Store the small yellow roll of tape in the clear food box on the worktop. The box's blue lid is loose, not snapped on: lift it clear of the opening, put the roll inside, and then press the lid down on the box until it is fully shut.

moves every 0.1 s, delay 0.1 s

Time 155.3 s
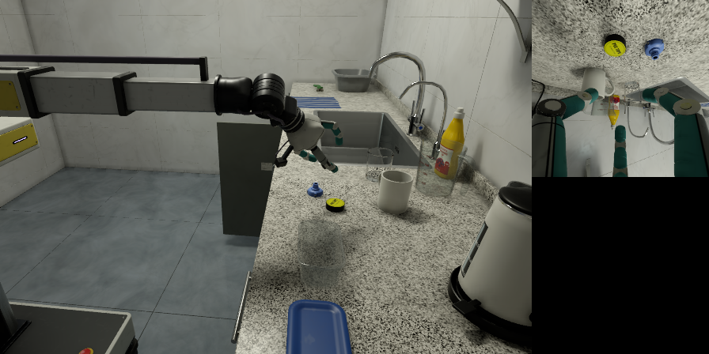C524 R540580454562568539482464592072t500456647i538522646m462522647e477537430

R500530500e504523501
R500528500e503522501
R500526500e501522500
R500525500e500522500
R500525500e501522500
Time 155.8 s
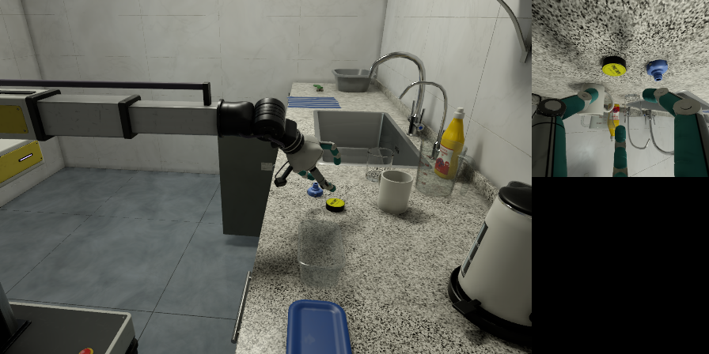C524 R540593454561570538483464592072t500456647i538522646m462522647e478550431

R500526500e501522500
R500523500e500522499
R500517500e498520498
R500509500e498511498
R500502500
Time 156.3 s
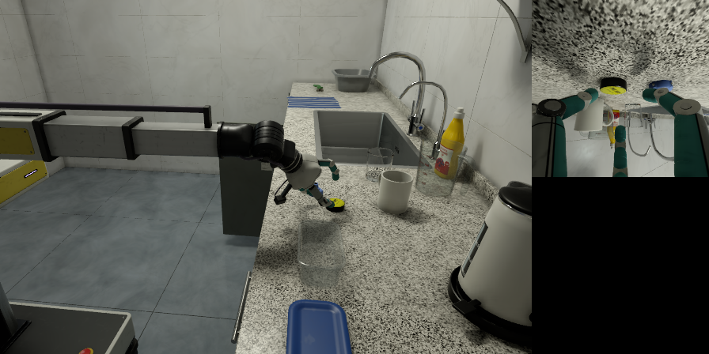C524 R541603454562568539482464591072t500456647i538522646m462522647e477561430

hold
hold
hold
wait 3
R510500501
R519500503
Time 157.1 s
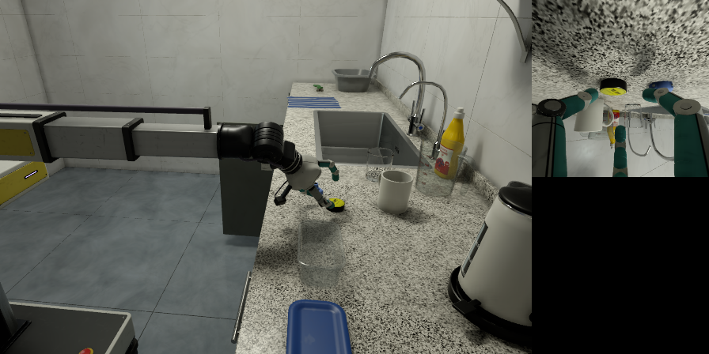C524 R542602454562568539482464592072t500456647i538522646m462522647e479560431

R521500503
R515500502
R508500501
R503500500
hold
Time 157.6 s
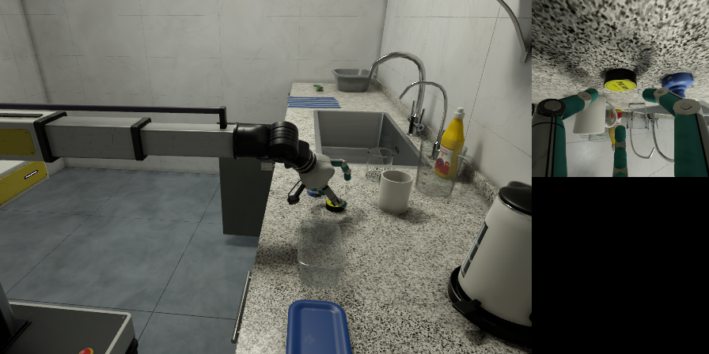C524 R549603455562568539482464592072t500456647i538522646m462522647e486560431

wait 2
R501502501499499502500
R502505502498500503500
R504508502497500505500
R505510503497500506500
R505510503497500505500
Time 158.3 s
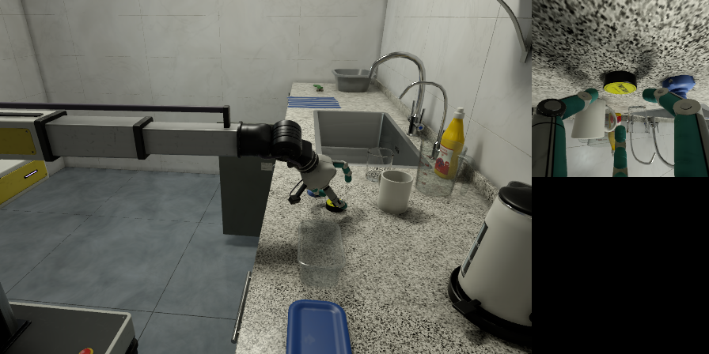C524 R550605456558573537484466593072t500456647i538522646m462522647e490560433

R504508503497500504500
R503506502498500504500
R503504501498500503500
R501501501
hold
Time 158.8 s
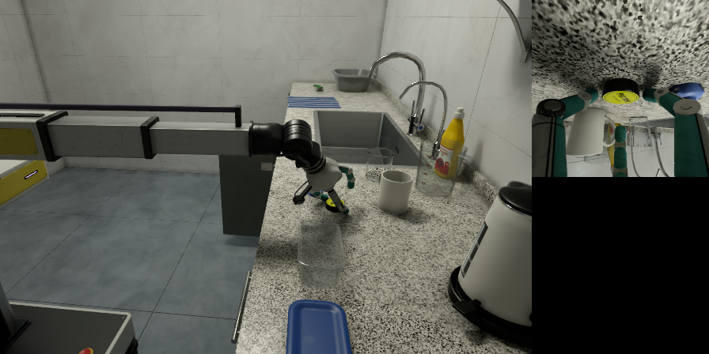C524 R552609457553578534486469594072t500456647i538522646m462522647e494560436

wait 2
Rt500504499i497498500m503498500
Rt500508499i494496500m506496500
Rt500505500i491495500m509495500
Rt500505500i496498500m505498500
Rt500505500i496498500m504498500
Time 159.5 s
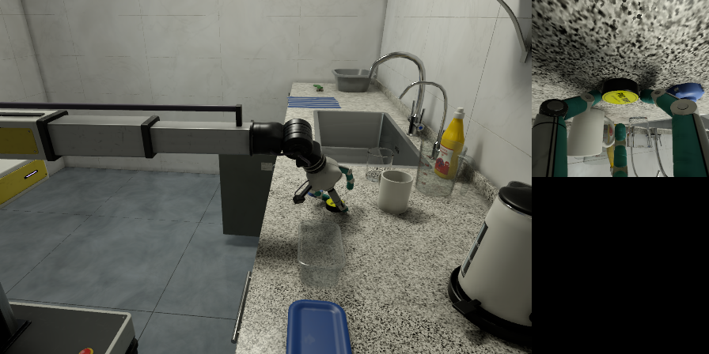C524 R551609457553578533486469594058t500462647i532518647m468518647e494560436

Rt500503499i497498499m503498499
Rt500503499i495497499m504497499
Ri494496499m504497499
Rt500503499i495496499
Ri497496499
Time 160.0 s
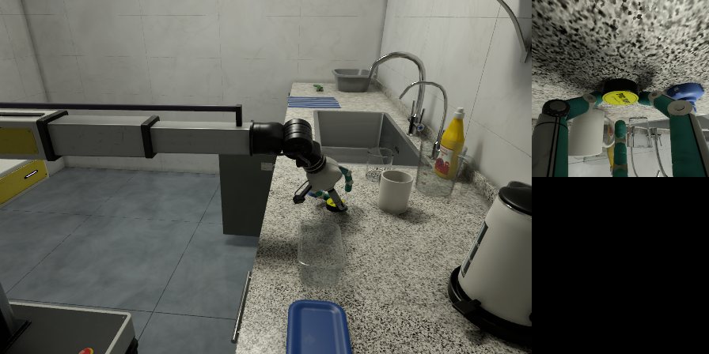C524 R551609457553578533486469594051t500464646i529518646m473515646e494560436

Rt500504500
hold
hold
R500499500
R500494500e501494500
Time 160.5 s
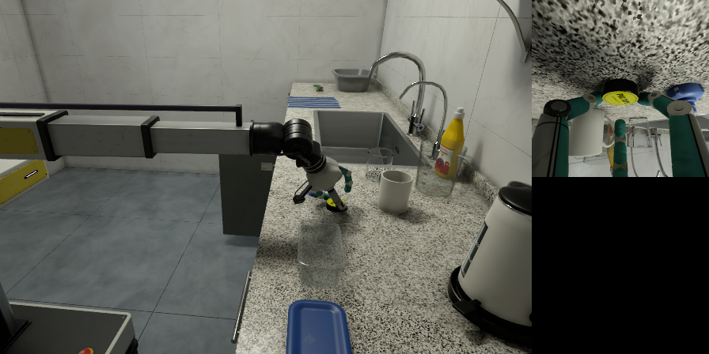C524 R551609457553578533486469594050t500465647i529518646m474514646e494560436

R500486500e501486500
R500478500e500480499
R500473500e498478498
R500470500e497477498
R499471500i498495499e498478498
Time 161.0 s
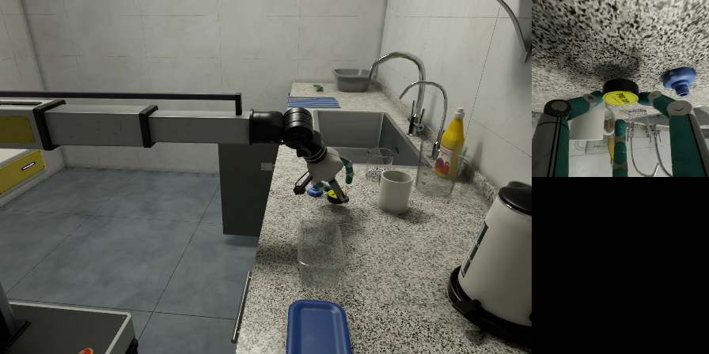C524 R552599457553577534486468594050t500465647i529518646m474514646e493550435

R500474500499500502500e500478499
R500475500e501478500
R500475500e500478500
R500474500e499478500
R500473500e499478499
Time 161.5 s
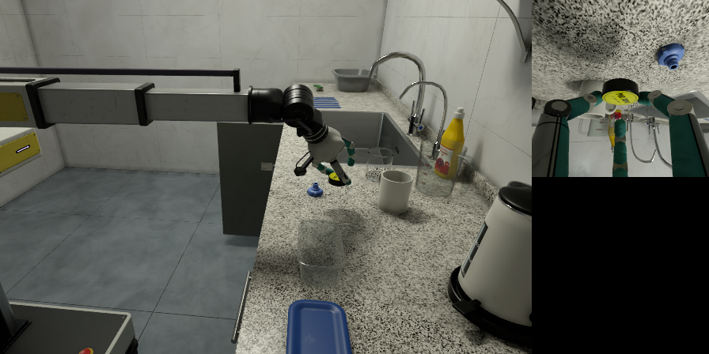C524 R551587457553577534486468594051t500464647i530518646m474514646e493538435

R500474500e500478500
R500478500e502478501
R500485500e503483501
hold
hold
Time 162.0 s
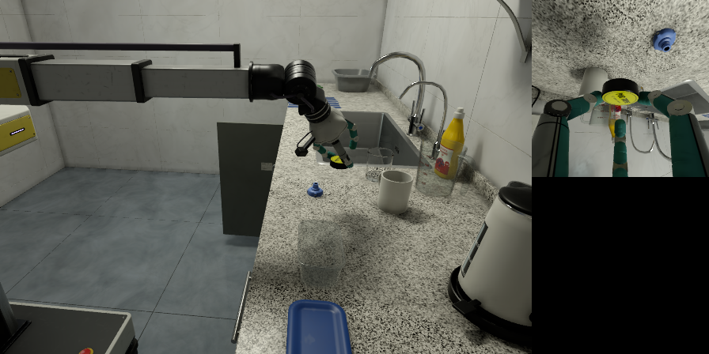C524 R551576457552578534486469594051t500464647i530518646m474514646e494528436

R500502498
R497504490500503504500
R495508480500505508500
R492511469500508511500
R490513461499510514500
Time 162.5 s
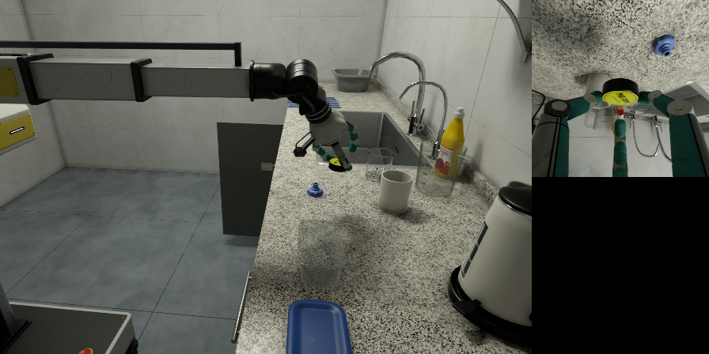C524 R550579451548582531494468595051t500464647i530518646m474514646e496528431

R489514457499512515500
R490513458498513515500
R489512458497513515500
R489510458497512514500
R489509457496513514500
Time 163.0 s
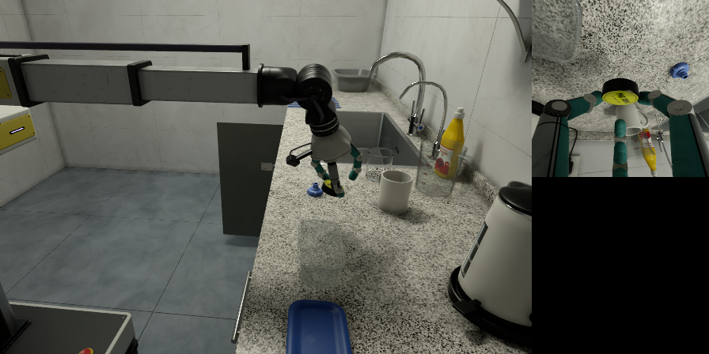C524 R544586428529594519523474594051t500464647i530518646m474514646e501528416

R489508457496513514500
R490506458495513513500
R490505458495513512500
R490503462495512511500
R492502467495511510500
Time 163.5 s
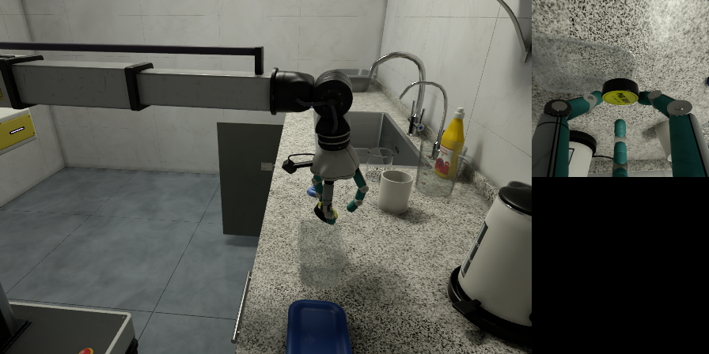C524 R537589405510599507550490586051t500464647i530518646m474514646e507528403

R494501475496508508500
R496500484497505505500
R497500492498503502500
R499500497499501501500
hold
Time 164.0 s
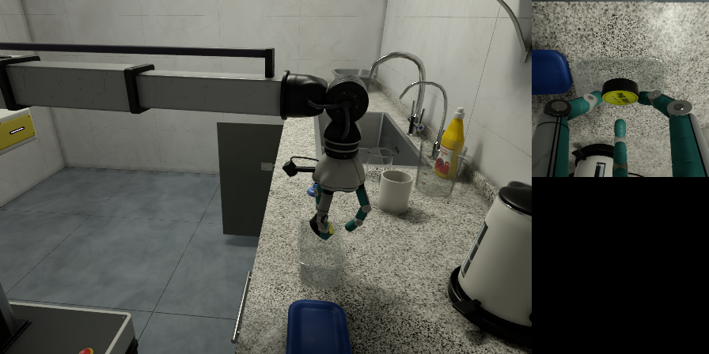C524 R535590395500600500560500580051t500464647i530518646m474514646e510528398

hold
hold
hold
R500505500e499505500
R500512500e499513500
R500521500e499519500
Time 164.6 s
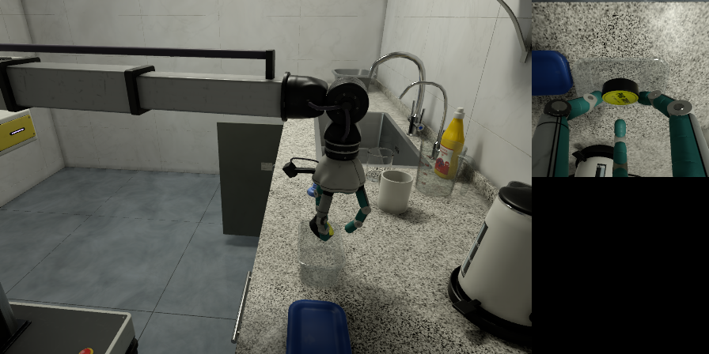C524 R535592395500600500559500580051t500464647i530518646m474514646e510531398

R500526500e499522500
R500529500e499523500
R500528500e500522500
R500529500e500522500
R500527500e499522500
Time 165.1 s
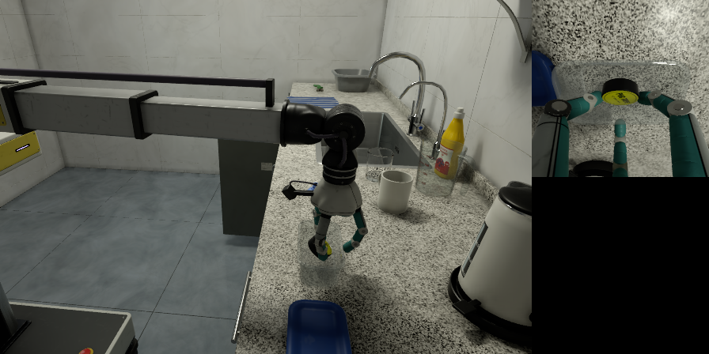C524 R535605395500600500559500580051t500464647i530518646m474514646e510543398

R500521500e499522500
R500512500e499512500
hold
hold
hold
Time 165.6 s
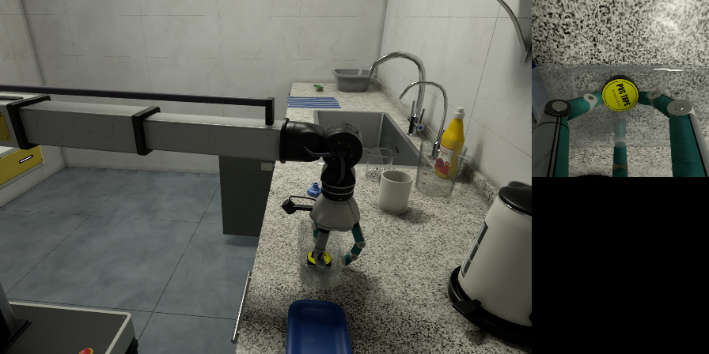C524 R535610395500600500559500580050t500465647i530518646m474514646e510549398

hold
Rt500502499i499498500
Rt500501500i500499500
Rt500499500i501500500m499500500
Ri501500500m499501500
Rt500499500i501500500m498501500
Rt500499500i501501500m498501500
Rt500495500i504502500m496502500
Ri505503500m493504501
Rt500497500i504502500m493504501
Ri502501500
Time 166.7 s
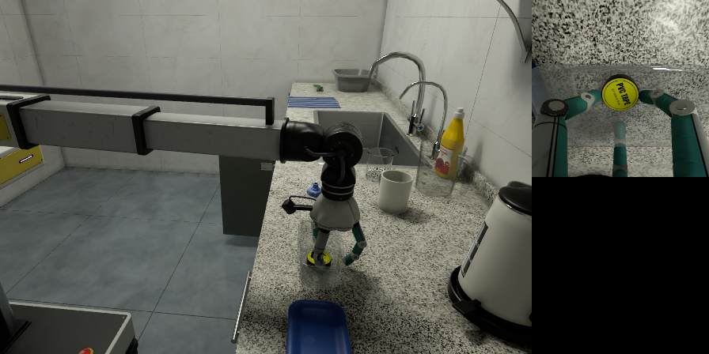C524 R535610395500600500559500580062t500459647i535520647m469518646e510549398

Rm497502500
hold
hold
hold
R500498500
R500492500e499492500
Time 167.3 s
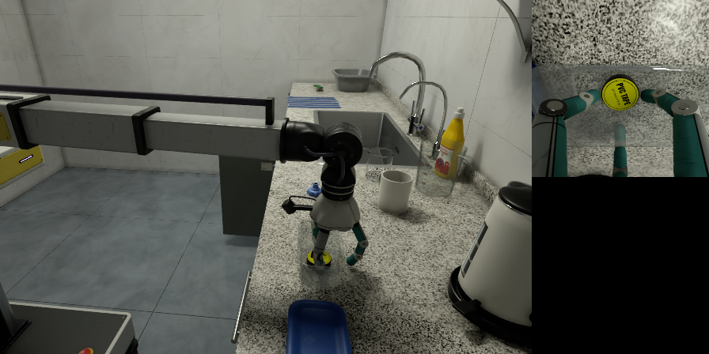C524 R535610395500600500559500580066t500459647i536521647m464520647e510548398

R500484500e499484500
R499476500e499479500
R499472500e499477500
R500471500e500477500
R501473500e500478500
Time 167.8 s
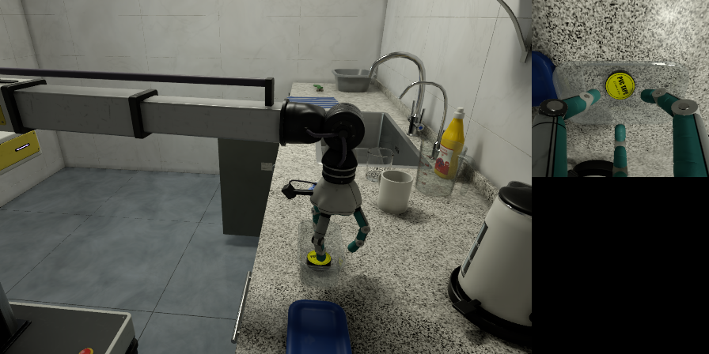C524 R535599395500600500559500580066t500459647i536521647m464520647e510538398

R500478500e500478500
R500487500
hold
hold
hold
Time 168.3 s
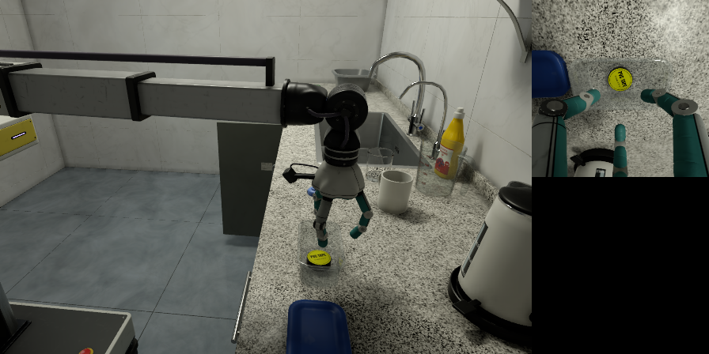C524 R535593395500600500559500580066t500459647i536521647m464520647e510532398

hold
R498500493500504500500t500499500i501500500m499501500
R497500485500509500500t500495500i504502500m496503500
R496500477499514500500t500492500i507504500m493504500
R496500473499517500500t500490500i509505500m491505500
R495500471499518500500t500489500i510506500m490506500
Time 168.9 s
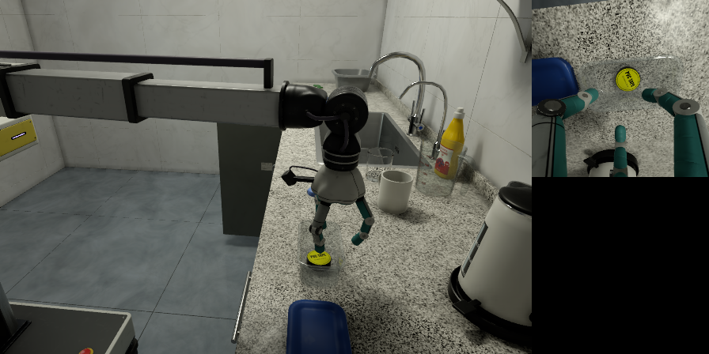C524 R534594387500600500571501570077t500453647i540523647m460523647e509532391

R494500470499518500500t500489500i510506500m490506500
R494500470499518500500t500489500i510506500m490506500
R495500470499518500500t500489500i510506500m490506500
R495500470499518500500t500489500i510506500m490506500
R495500471499518500500t500487500i510506500m490506500
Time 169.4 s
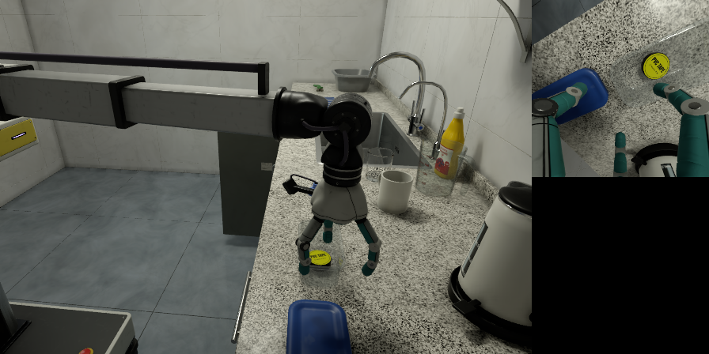C524 R531593371499600498590501543112t500436647i555532647m445532647e507532377

R494500470499518500500t500489500i510506500m490506500
R495500470499518500500t500490500i510506500m490506500
R495500470499518500500t500493500i508504500m492505500
R495500471498518499500t500495500
R495500474498516499500i502501500
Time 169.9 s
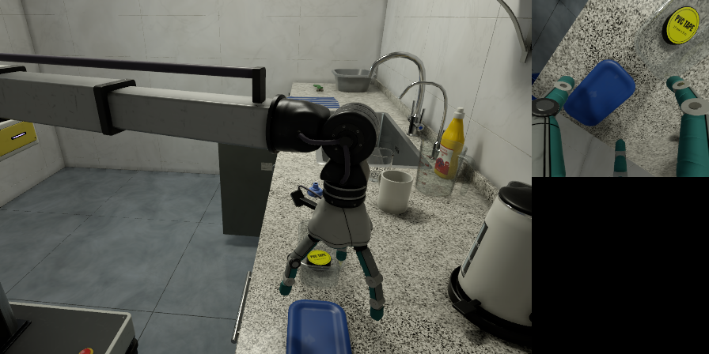C524 R528593355499600497599502510142t500419647i570541647m430541647e505532364

R496500477499514500500
R497500482500510500500
R498500488500507500500
R498500494
R499500498499501500500
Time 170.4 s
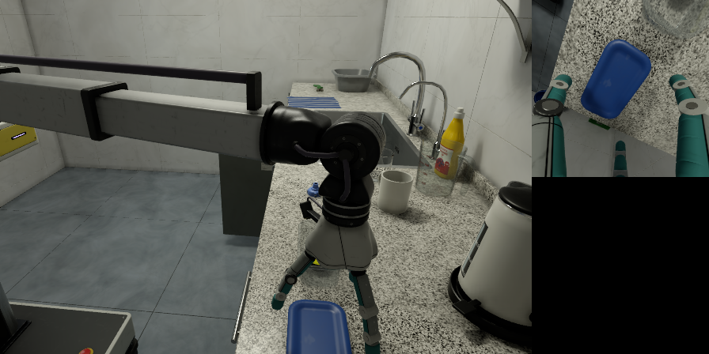C524 R527593345498600496599501490142t500418647i571541647m429541647e504532357

R500500500
hold
hold
hold
R500503500
R500509500e500509500
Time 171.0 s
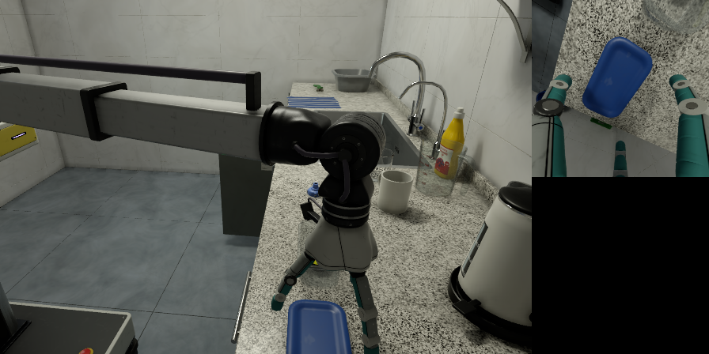C524 R526593345499600495599501490142t500418647i571541647m429541647e504532357

R500517500e500516500
R500522500e500521499
R500523500e500523500
R500518500e500518500
R500509500e500510500
